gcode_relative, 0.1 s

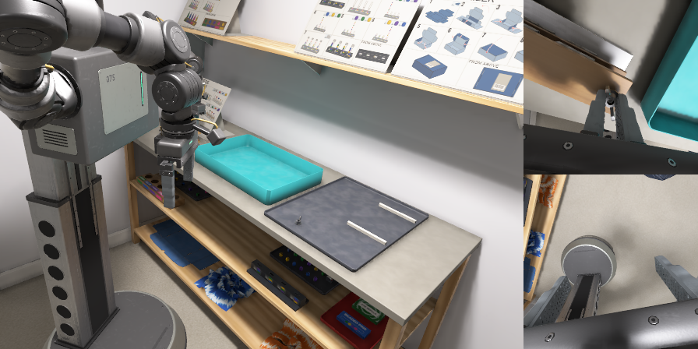R 422 -260 348, 0 0 -100, 13 -99 0, 110. L 36 664 127, 0 0 -100, 90 -44 0, 14. Base. Camera 737 -886 733, -20 87 -44, 96 26 9

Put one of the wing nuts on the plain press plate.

T2 G91 G1 X0.0 Y0.0 Z0.0 A0.0 B0.0 C0.0 S8.1
